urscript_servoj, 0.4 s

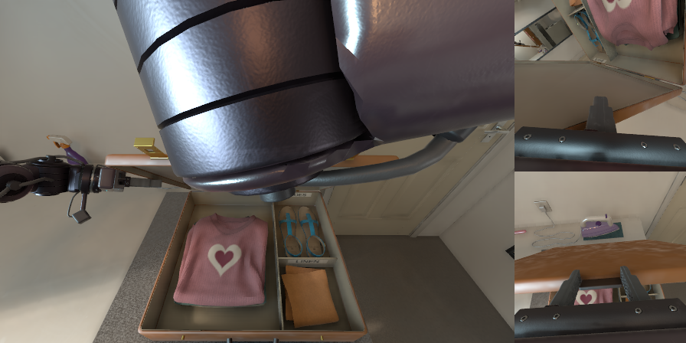R joints 158 13 -102 117 -74 17 15, 430 14 505, 70 0 -71, 0 -100 0, 60. L joints 126 86 -130 103 -32 44 -71, 524 281 332, 36 -82 -45, 52 57 -64, 0. Torso joints 764. Base. Head 0 40. Camera 140 5 705, 76 0 -65, 0 -100 0
servoj([2.7592, 0.2218, -1.7717, 2.0460, -1.2899, 0.2994, 0.2573]) # right
rq_move(116) # right
servoj([2.1937, 1.4958, -2.2688, 1.7932, -0.5554, 0.7696, -1.2458]) # left
rq_move(255) # left
set_torso([0.764])
set_base([0.000, 0.000, 0.0000])
set_head([0.0015, 0.7025])

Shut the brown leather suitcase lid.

servoj([2.7556, 0.2218, -1.7745, 2.0446, -1.2893, 0.2966, 0.2543]) # right
rq_move(139) # right
servoj([2.1910, 1.4909, -2.2699, 1.7892, -0.5502, 0.7708, -1.2432]) # left
rq_move(249) # left
set_base([0.000, 0.000, 0.0003])
